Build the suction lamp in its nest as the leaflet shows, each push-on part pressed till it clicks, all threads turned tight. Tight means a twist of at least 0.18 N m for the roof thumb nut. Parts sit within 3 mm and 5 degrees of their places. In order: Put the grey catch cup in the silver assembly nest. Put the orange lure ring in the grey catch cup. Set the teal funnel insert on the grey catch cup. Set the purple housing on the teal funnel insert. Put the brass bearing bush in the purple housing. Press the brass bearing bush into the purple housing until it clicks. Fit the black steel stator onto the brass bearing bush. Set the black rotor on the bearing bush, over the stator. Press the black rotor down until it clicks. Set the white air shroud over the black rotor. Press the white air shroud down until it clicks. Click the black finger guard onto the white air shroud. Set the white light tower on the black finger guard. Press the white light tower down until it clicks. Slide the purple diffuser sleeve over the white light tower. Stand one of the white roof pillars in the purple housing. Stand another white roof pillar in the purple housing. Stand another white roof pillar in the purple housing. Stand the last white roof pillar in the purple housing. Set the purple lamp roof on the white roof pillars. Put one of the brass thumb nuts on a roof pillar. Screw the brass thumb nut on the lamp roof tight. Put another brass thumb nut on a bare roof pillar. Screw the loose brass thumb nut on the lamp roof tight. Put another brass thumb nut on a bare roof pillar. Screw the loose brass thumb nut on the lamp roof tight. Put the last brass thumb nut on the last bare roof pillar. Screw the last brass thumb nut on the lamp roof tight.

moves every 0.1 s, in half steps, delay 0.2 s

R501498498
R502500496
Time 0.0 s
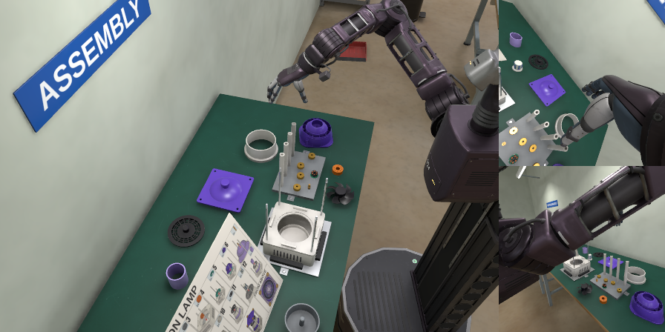C548 R519695483500600500400500507081t513490603i518589604m503590605r489590602l476588586e594656526

R504502488494502499500
R506502474482506495500
R509502460470510494500e500500500
R512502445458514490500e501498498
R516500432447518485500e498500499
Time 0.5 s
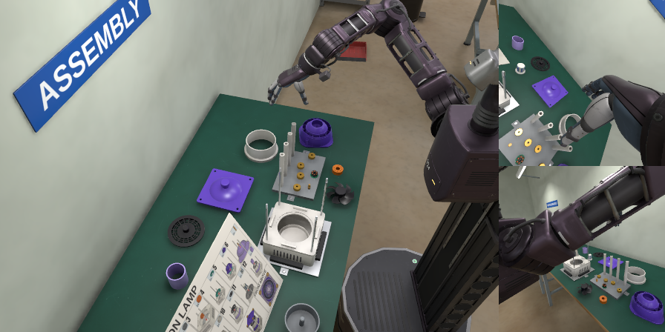C548 R520695481501600494400502509081t513490603i518589604m503590605r489590602l476588586e594657526

R522494421436524476500e498500499
R524484413428532470500e498500499
R521472410420538464500e496504500
R519460409412544453500e496504500
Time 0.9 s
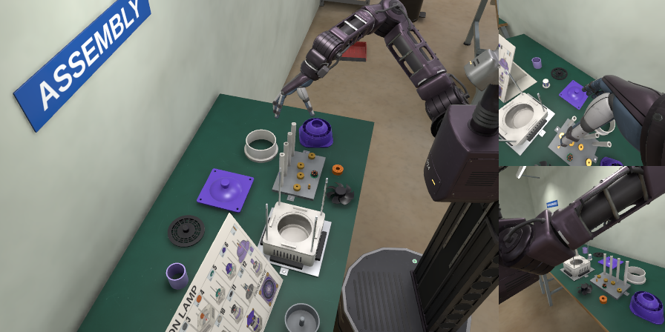C548 R523695466509589456404519519081t513490603i518589604m503590605r489590602l476588586e593656526

R515448413406550441500e496502498
R508438423404556429500e496502498
R497432436400560418500e494504499
R484432452399562406500e494504499
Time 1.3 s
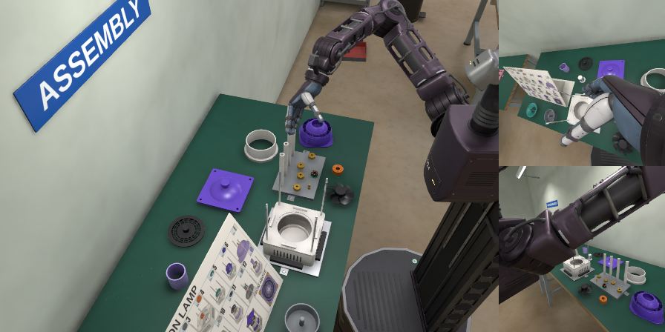C548 R527685445508540409426563521081t513490603i518589604m503590605r489590602l476588586e592656525

R472436470396562396500e494504499
R462448487398562388500
R454466502399562381500
R451488513401560376500
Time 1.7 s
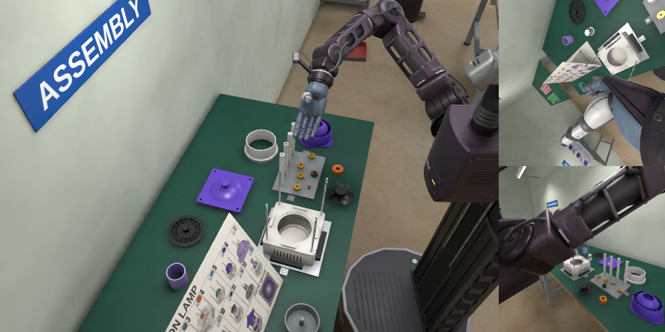C548 R522668435466474410486596478081t513490603i518589604m503590605r489590602l476588586e591656524

R453508521403558377500
R461528525405558378500
R470544528407558379500
R482556527413556384500
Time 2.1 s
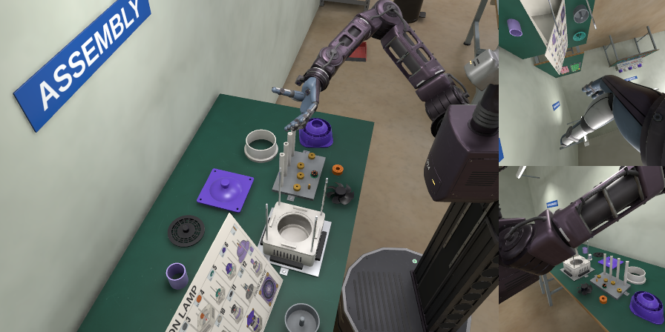C548 R510665439410483461529542414081t513490603i518589604m503590605r489590602l476588586e589657523

R494564521417556389500
R505566516426556398500e495502497
R515566514432556405500e497500496
R521562511440554414500
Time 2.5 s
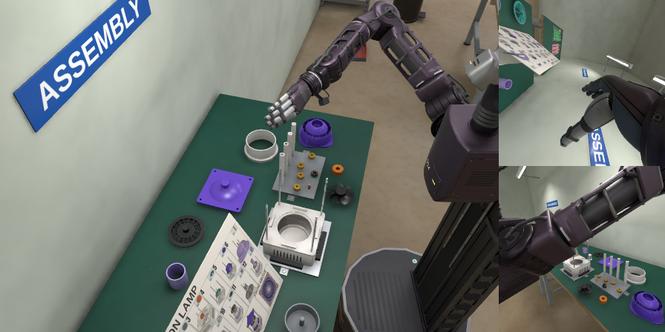C548 R505679446414551491489465407081t513490603i518589604m503590605r489590602l476588586e588657522

R526556506449550423500
R530548502458544432500
R529540501466540443500e499496497
R525530499476534454500
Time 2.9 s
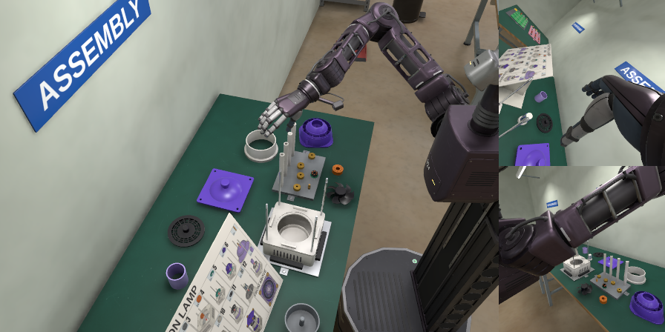C548 R511694449458589484429456444081t513490603i518589604m503590605r489590602l476588586e587658522

R521522497484524465500
R516514499489516477500
R509508500493510487500
hold
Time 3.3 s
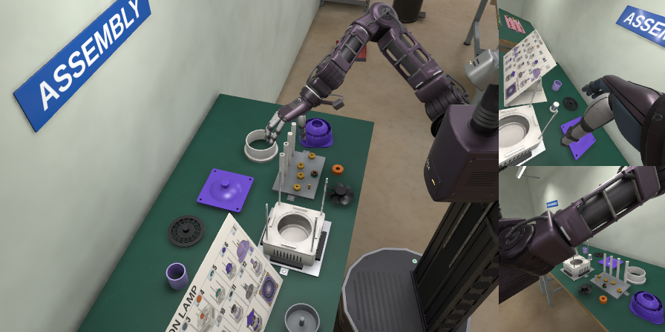C548 R517701449486595472407478472081t513490603i518589604m503590605r489590602l476588586e586658521

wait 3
R502498496
R503498495
hold
hold
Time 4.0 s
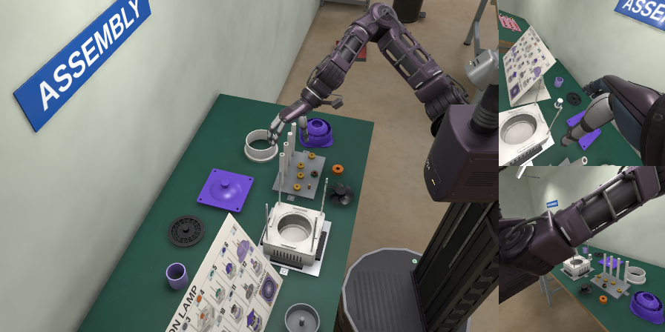C548 R518702449490595469404482477081t513490603i518589604m503590605r489590602l476588586e586658521

hold
R501498498
Rr500497501
Ri501500500m501500500r500480500l501490505
Ri502500500r501451484l504464503
Rm502500500r502450462l506447484
Rr502468457l505458462
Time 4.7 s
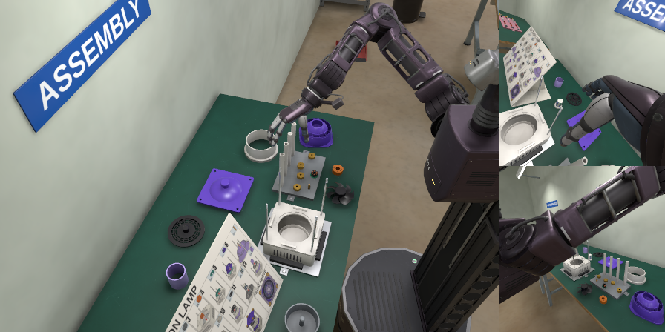C548 R518702449490595469404482477081t513490603i518589604m504590605r489583603l477586587e586658521

Rr501491473l502482463
Rl501498481
Rr500500498l500501494
Rr500500498l500501497 B500501500
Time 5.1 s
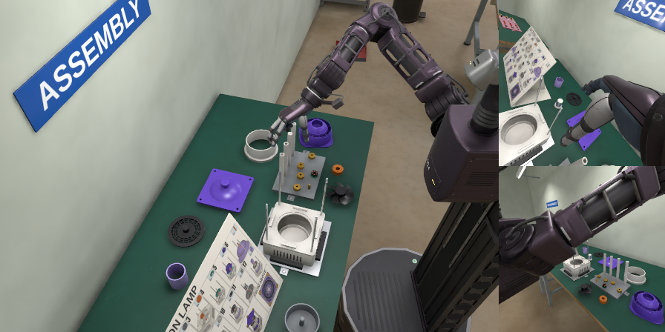C548 R518702449490595469404482477081t513490603i520589604m505590605r491533561l482531557e586658521

B499506498
Rr500500498 B498514496
Rr500500498 B498523493
B497531491
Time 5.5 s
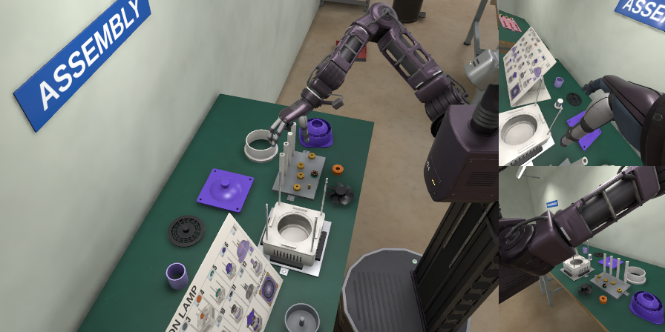C548 R518702449490595469404482477081t513489603i520589604m505590605r491533558l482533550e586658520

B496538488
Rr500501499 B495546486
B495552484
B495557482
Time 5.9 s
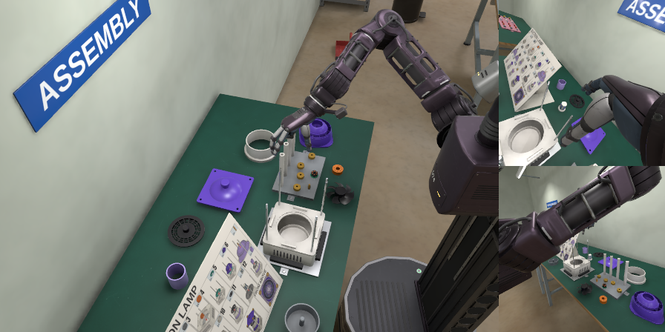C548 R519702439489595470404482480081t513489603i520589604m505590605r491533556l482533550e589657509

B494561481
B494565481
B494568480
B494569479
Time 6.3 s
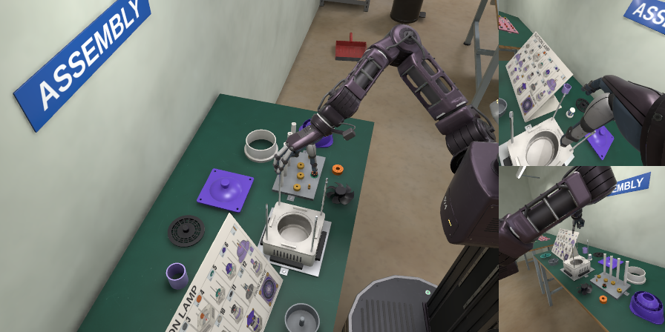C548 R520702420487595470403482485081t513489603i520589604m505590605r491534555l482533550e594657487

B493569479
B493569479
B494565480
B494562481
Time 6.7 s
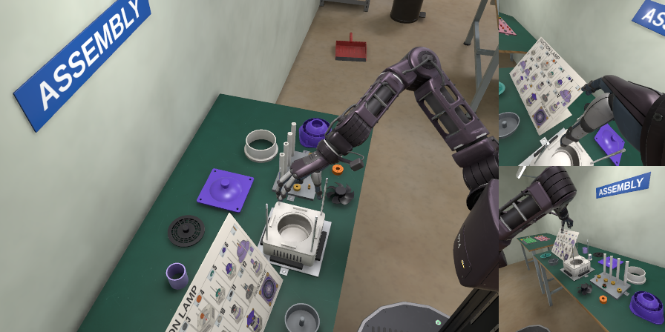C548 R520702398485595471402482491081t513489603i520589604m505590605r491534555l482533550e598658460

B495558482
B495553483
B495548485
B496541488
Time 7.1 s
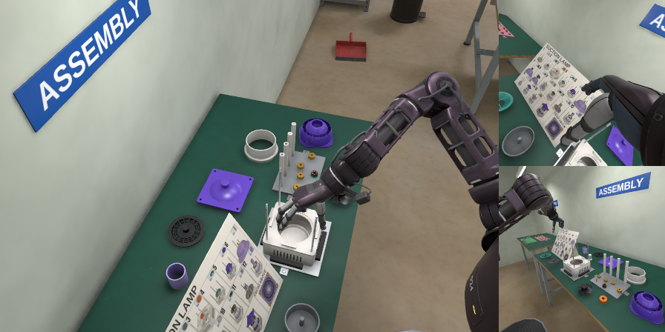C548 R519702377483595472402482497081t513489603i520589604m505590605r491534555l482533550e600658435

B497532490
B497524492
B498517495
B499508498
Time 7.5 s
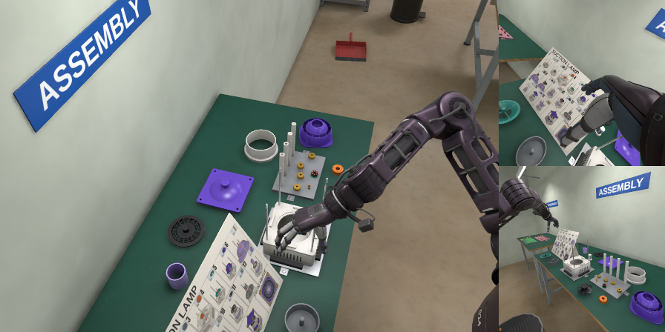C548 R517702363482595473402482501081t513489603i520589604m505590605r491534555l482533550e601658418

hold
hold
hold
hold
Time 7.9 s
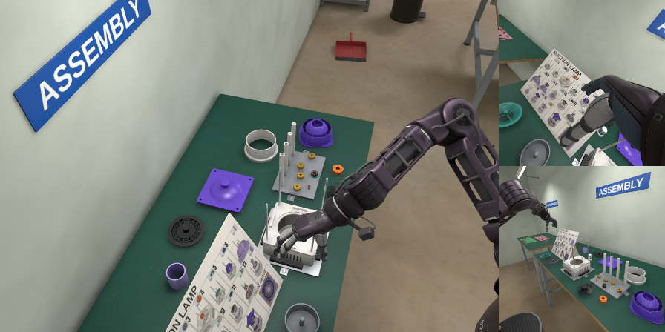C548 R517702360482595473402482502081t513489603i520589604m505590605r491534555l482533550e601658414

hold
R502514492504502497500t500508501i500490501m500492500
R505532491507506495500t500512501i500485501m500488500
R506558483514512489500t500513501i500487500m500488500
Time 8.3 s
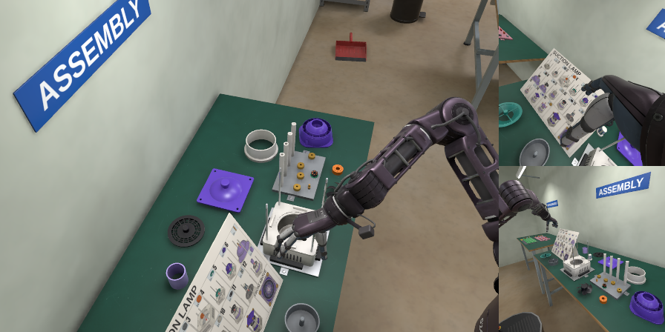C548 R517702361482595473402482502081t513489603i520589604m505590605r491534555l482533550e601658414

R506582474519516485500t500512500i500489500m500488500
R508594471519516485500t500512500i500488500m500488500e438504462
R509598473519516485500t500512500i500488500m500488500e435512460
R509600478515514488500t500512500i500490500m500488500e434526462
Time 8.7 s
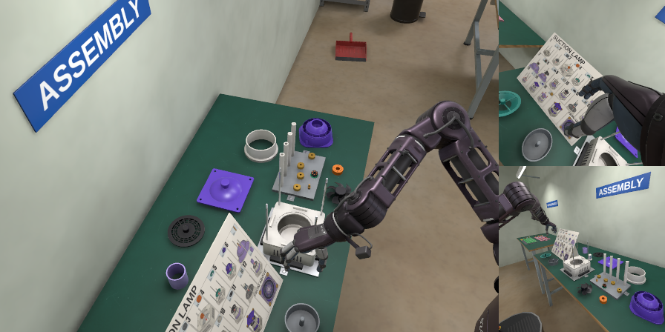C548 R518714358488598483401489508058t513504605i520573605m505576605r491534555l482533550e594658410

R506602483514512489500t500509500i500495500m500495500
R505602485511510492500t500503500i500497500m500495500
R502602487508508493500t500499500i500499500m500499500
R502600492506504496500t501510498i500494499m500493499r500500499l500500499
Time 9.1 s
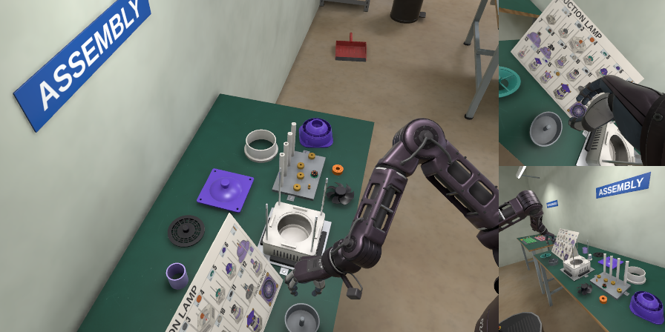C548 R520736354496600496402497518030t513518605i520560605m505562605r491534555l482533550e580663402

R503592495504502497500t500501500i500499500m500499500r501500500l501500500e472580497
R502568496t501512497i500495499m500494498r500500499l500500499
R504544497t499497500i500503500m500502500r500500501l500500501
R502520496
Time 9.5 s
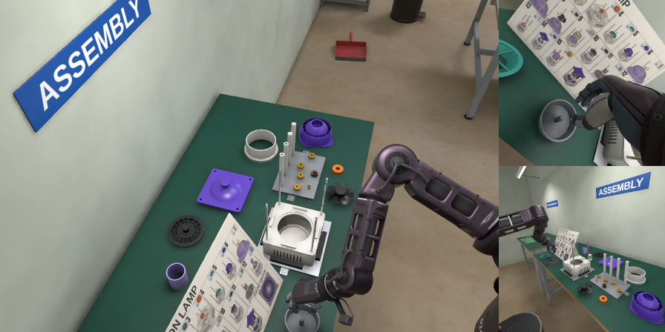C548 R520758353500600500402500522021t513523604i520556605m505557605r492534555l482533550e571678399

R502504496m500503501
Rt500497501
hold
R501500498
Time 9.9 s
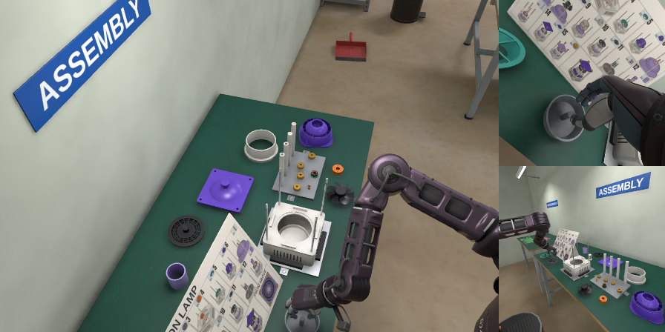C548 R521764352500600500402500522025t513521604i520558605m505559605r492534556l482533550e569684399

hold
R501506498
R502514501
R502524501
R502532501
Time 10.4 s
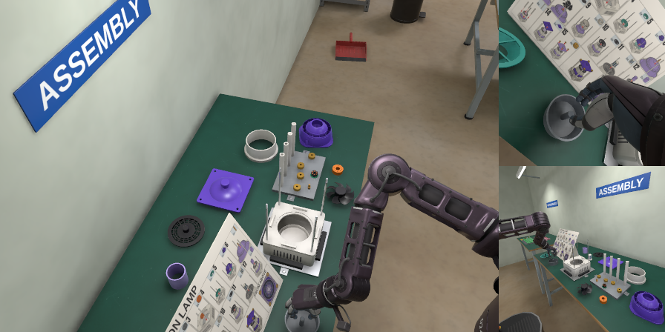C548 R521764353500600500402500522026t513520605i520559605m505559605r492534556l482533550e569684399

R500532500
R501528498
R502518496
hold
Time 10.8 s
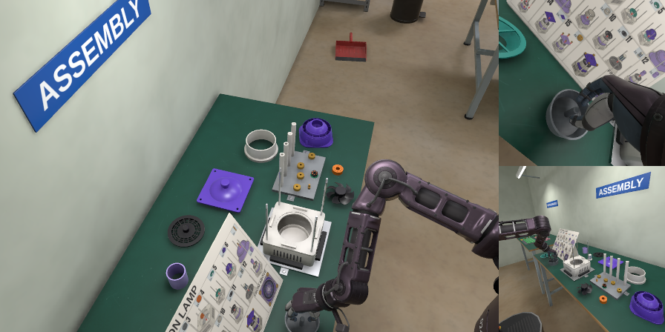C548 R521771353501600500402501522026t513520605i520559605m505559605r492534556l482533550e569689399

R501500498
Rt500507500i500495500m500494500
Rt500506500m500495500
Rt500507499i500498500m500497499r500500498l500500499
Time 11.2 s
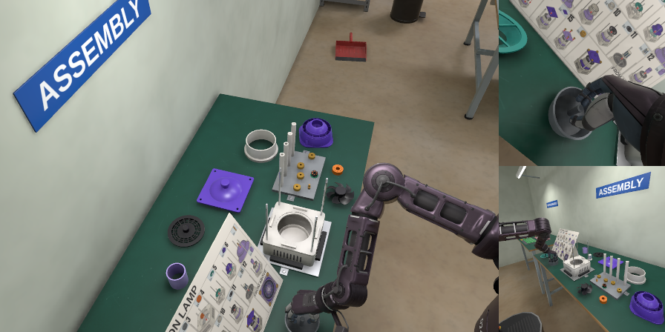C548 R521773353500600500402500522026t513520605i520559605m505559605r492534556l482533550e569691399

Rt500504500i500497500m500496500r500500499
Rt500504500i500496500m500496500
Rm500496500r500500501l501500500
Rt500503500i500496500m500496500
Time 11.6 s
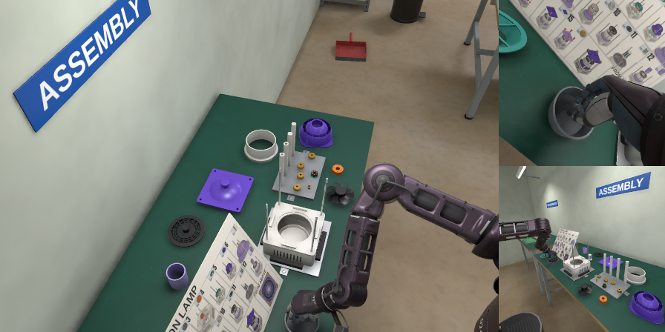C548 R521773353500600500402500522013t513527604i520554605m505553605r492534555l482533550e569691399

Ri501500500m500499500
Rt500506498i500498499m500498499r500500499l500500499
Rt501509497i499497499m500497498r500500497l500500498
hold
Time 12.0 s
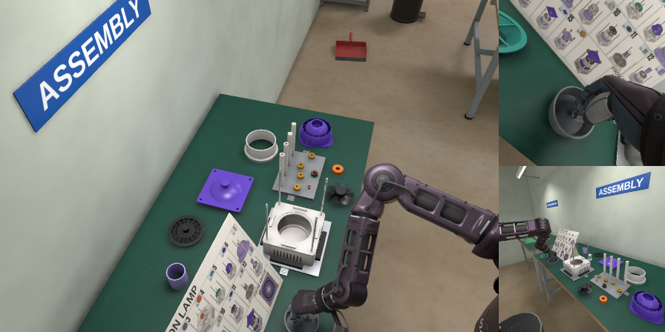C548 R521773353500600500402500522009t513529605i520551605m505550605r492534556l482533550e569691399

Ri499496499m499495498r500500498l501500498
Rt500507498r500500498l501500498
R499492497r500500498
R499484497r500500498l500500498
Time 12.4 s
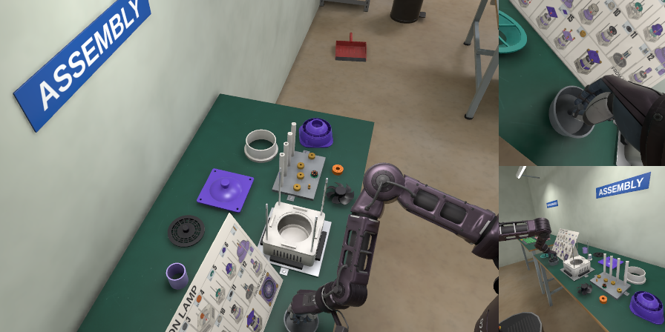C548 R521773353500600500402500522006t513531604i520550605m505550605r492534553l483533547e569691399

R501474498
R502470496r500500498l500500498
R502480496
R501492498
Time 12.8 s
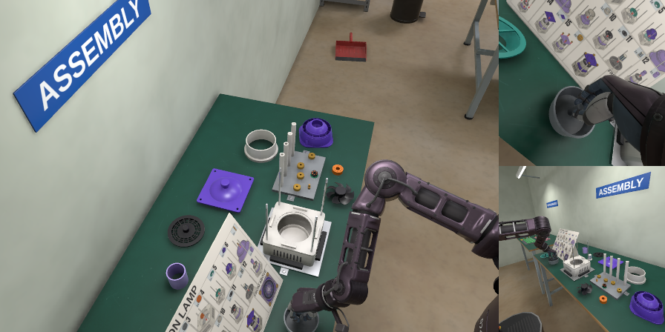C548 R521769353500600500402500522006t513531604i520550605m505549605r492534550l482533545e569689400

Rm500497499r500501498l500501499
hold
R501496498
R501484498
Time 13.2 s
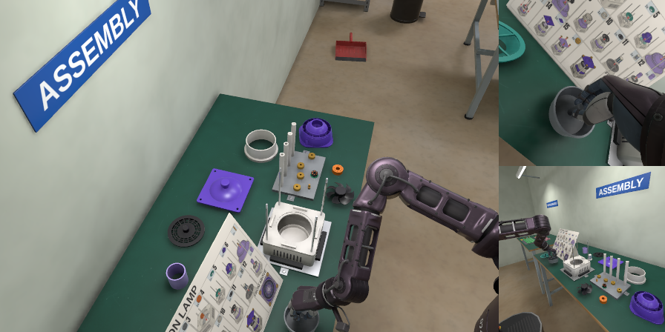C548 R521768353500600500402500522006t513531604i520550605m505549605r492534548l482534544e570688400

R502466496t500507498r499501499l500501499
R502436496
R502412496
R502400496e522430505
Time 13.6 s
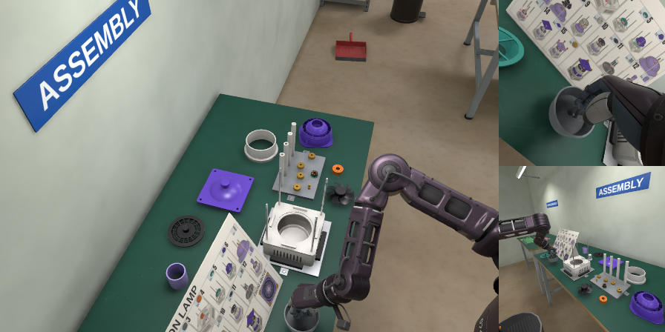C548 R521762353500600500402500522006t513531604i520550605m505549605r492535547l482535543e570685400

R501396498e528426503
R500394504e535430506
R502398514e541440512
R501402530e549448518
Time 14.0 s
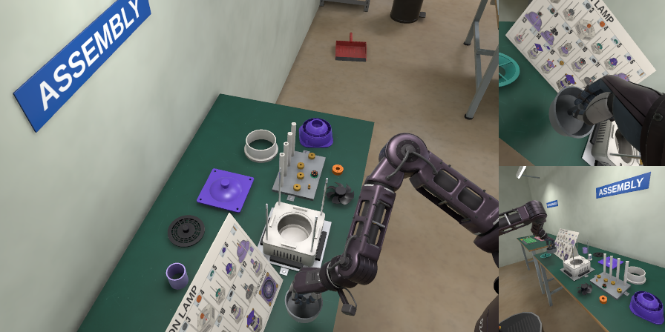C548 R521741353500600500402500522006t513531604i520550605m505549605r491535547l482535543e575671402

R502410546e556460526
R501422561e560474532
R501430574
R502444584499500502500
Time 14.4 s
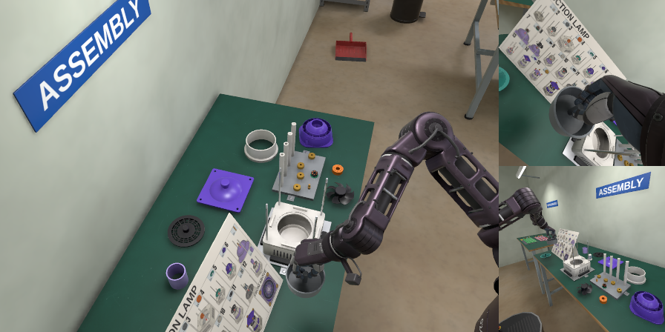C548 R521720362500600500402500522006t513531604i520550605m505549605r491535547l482535543e586660406

R501454590
R501460595
R501460595e547510526
R500462592e541508521
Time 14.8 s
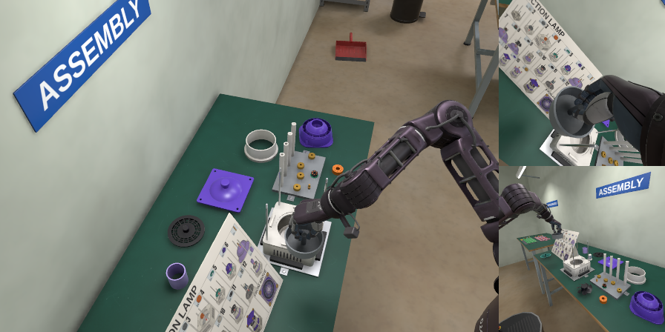C548 R521709381499600499402500522006t513531604i520550605m505549605r491535547l482535543e599660414

R500464592e533512519
R500478597e529520519
R500500597e522526518
R501536579e518532518
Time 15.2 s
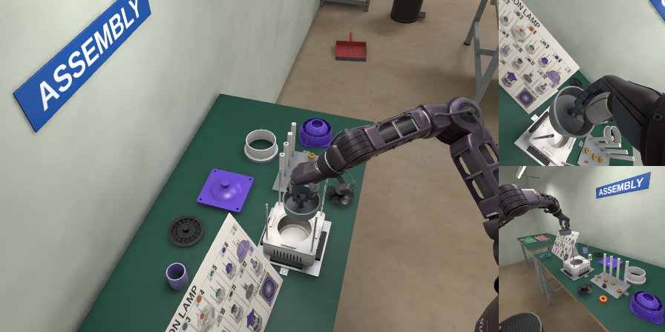C548 R522701402499600499402500522006t513531604i520550605m505549605r491535547l482535543e608662419

R501568556e513538518
R500592531e510540516
R501600512t499507498r500501500e503540513
R501600498499500502500e497538510
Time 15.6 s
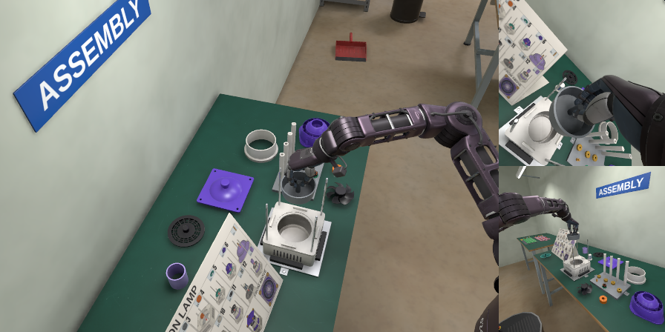C548 R522711418500600499402500522006t513531604i520550605m505549605r491535547l482535543e611669423

R502604496e494538508
R502602496e488536505
R501600498
R501600498e487552504
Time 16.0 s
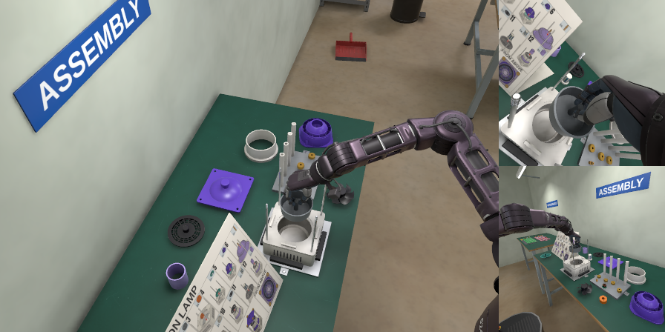C548 R522734419499600498402499522006t512531604i520550605m505549605r491536547l482535543e611677425

R501594498
R501572498
R502544496
R502520496
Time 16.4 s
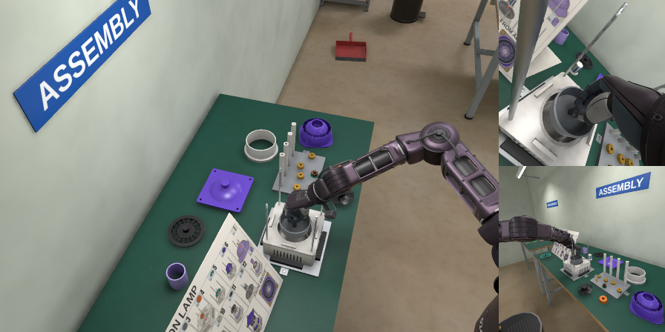C548 R522755419499600498402500522006t511531604i520550605m505549605r491536547l482535543e608687426

hold
hold
hold
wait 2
R503496499t501507498
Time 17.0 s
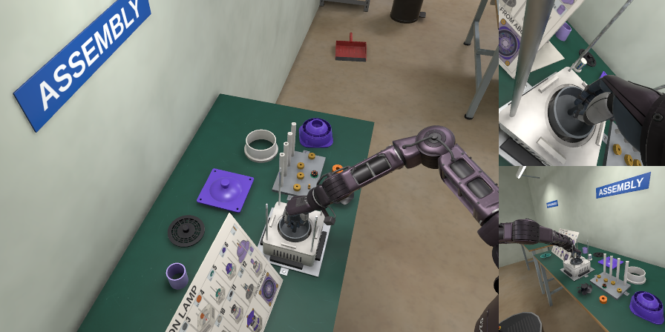C548 R522759418499600498402499522006t511531604i520550605m505549605r491536547l482535543e606690425

hold
R501498498
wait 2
R501510498503500499500
R500520496
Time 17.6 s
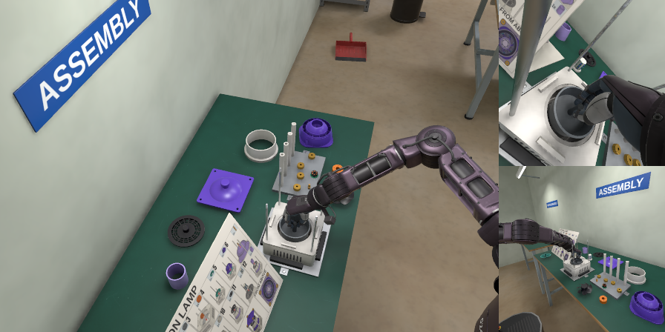C548 R522759419499600498402499522006t512531604i520550605m505549605r491536547l482535543e607690425

R500526496
R501526498
R501528498
R501526498
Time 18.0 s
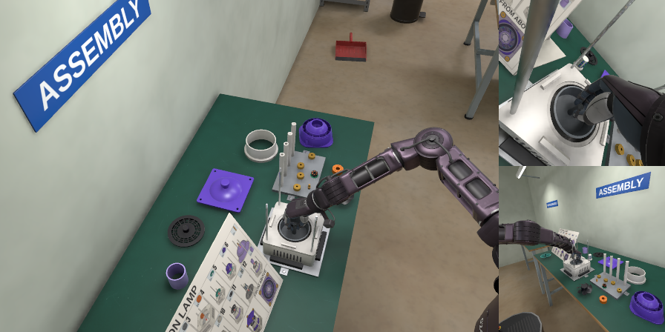C548 R522763419499600499402499522006t512531604i520550605m505549605r491536547l482535543e605691425

R502524496
R502520496
R501512498
hold
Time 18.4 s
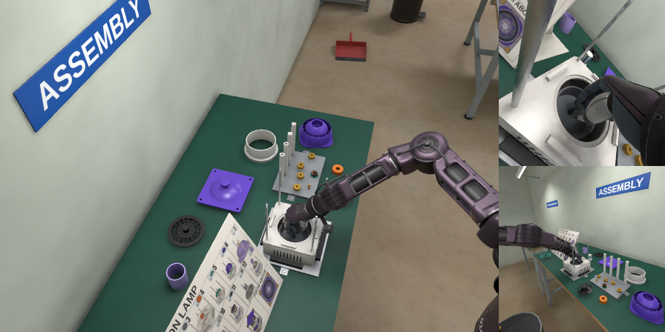C548 R522769419499600499402499522006t512531604i520550605m505549605r491536547l482535543e604694425

hold
Rt501505498
Rt500502500i500499500m500499500
Rt500499500i500501500m500501500
R501498498t500497500i500503500m500503500
Rt500495500i500505500m500505500
Rt500491500i500508500m500508500r500500503l500499503
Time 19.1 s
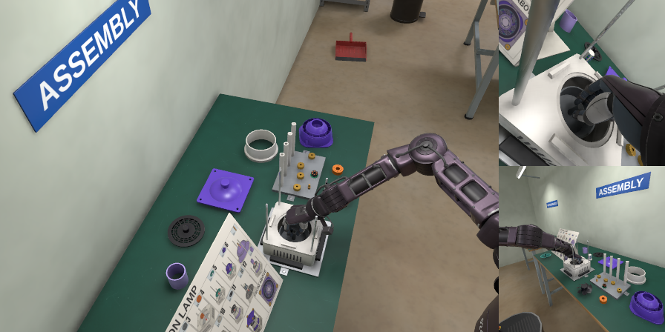C548 R522770419499600499402499522008t512530605i520551605m505550605r491536547l482535543e604695425

Rt501494500i500504500m500505500r500499503
Rr500498506l501498505
Rm501500500l500500503
Rr500500503l500500502
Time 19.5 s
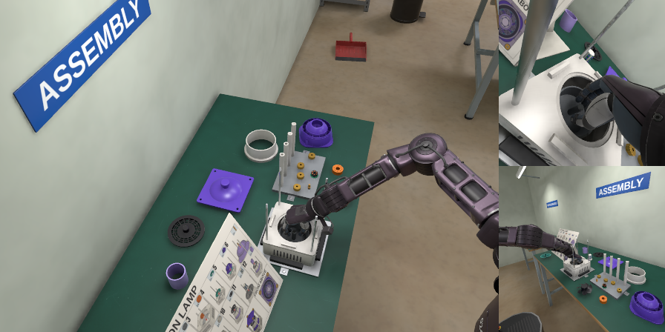C548 R522770419499600499402499522022t512522605i520557605m505557605r491535550l482534545e604695425

Rr500500502l500500501
Rr500500502l500500501
Rl500500501
hold
Rl501499501
R502496496l501500501
R502484496l501500501
R501464498t500494500i500506500m500506500
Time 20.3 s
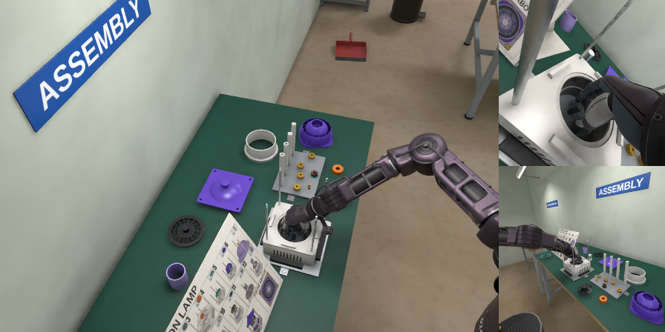C548 R522770419499600499402499522022t513522604i520557605m506557605r492534555l482533549e604695425

R501436498t500486500i500514500m500514500
R501414498e516456504
R500400496t500491500i500508500e519452503
R502394496e521456502
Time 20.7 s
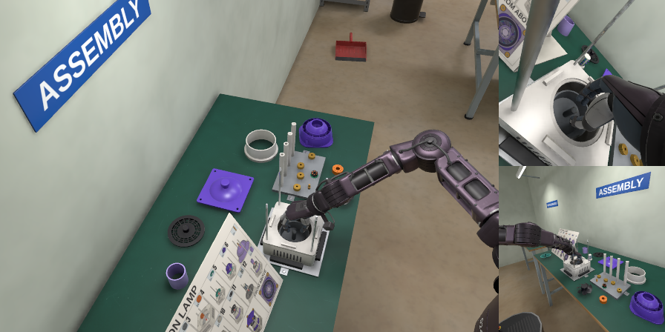C548 R522763419499600499402499522034t513516605i520563605m506563605r492534555l482533550e606692425

R502392496e518460500
R501390498e513460497
R501392498e509462496
R502392501500502500500e512464495
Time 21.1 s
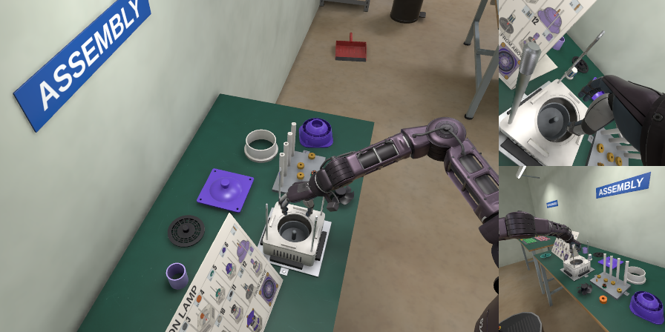C548 R522740419499600500402499522051t512508605i520571605m506571605r492534555l482533550e610682426

R511398514500508500500e513468496
R522410531500514500500e523474498
R536446557500524500500
R550484574501532498500
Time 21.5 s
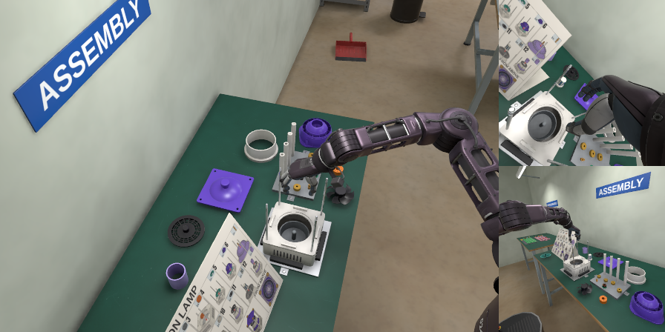C548 R523717420499600499403499524051t512507605i520571605m506571605r492534555l482533550e613674425

R554516583501536498500
R552534583500536500500
R551544580500536500500
R551546577503536499500
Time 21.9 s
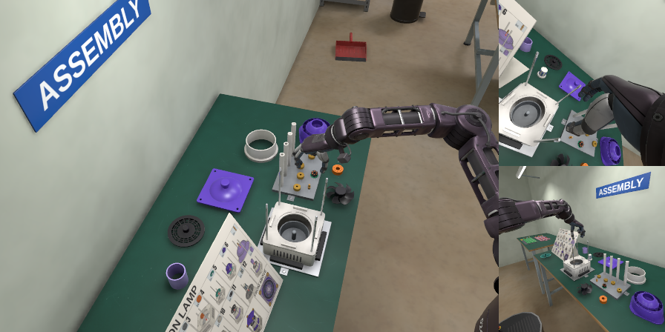C548 R533712435499600499411500545051t512507605i520571605m506571605r492534555l482533550e621675426

R551544580503536499500e531518505
R551544580501536498500
R550542579500534500500
R551546580501534498500
